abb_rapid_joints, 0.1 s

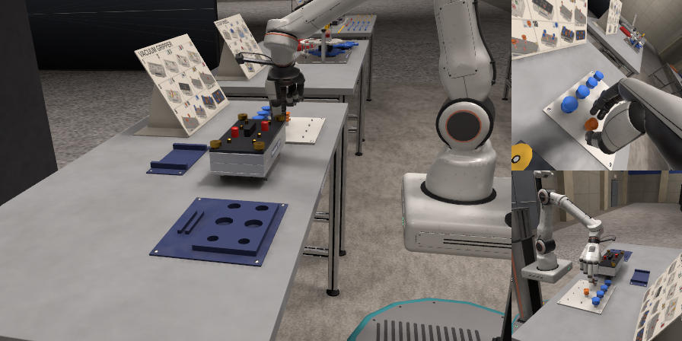R joints 12 6 114 -61 63 76, 543 -223 51, 0 0 -100, 16 -99 0, 37, tips 21 37 177, 33 95 178, 9 96 178, -14 57 94, -31 56 85. Torso joints 374. Base. Camera 251 1203 468, 23 -90 -37, -97 -23 -4
MoveAbsJ [12.2,6.0,114.0,-60.9,63.0,76.0], vmax, fine, tool0;
g_MoveTo 37.1;
Set_thumb [20.8,37.0,176.5];
Set_index [33.5,95.4,178.3];
Set_middle [8.5,95.6,178.1];
Set_ring [-13.9,57.2,93.6];
Set_little [-30.5,55.5,84.8];
Set_torso [373.9];
Set_base [0.0,0.0,0.0];

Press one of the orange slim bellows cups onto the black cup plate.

MoveAbsJ [12.2,6.4,114.5,-61.1,62.2,77.1], vmax, fine, tool0;
g_MoveTo 37.0;
Set_thumb [20.9,36.9,176.5];
Set_ring [-14.0,56.4,93.1];
Set_little [-30.3,55.5,84.9];
Set_base [0.1,-0.1,0.0];
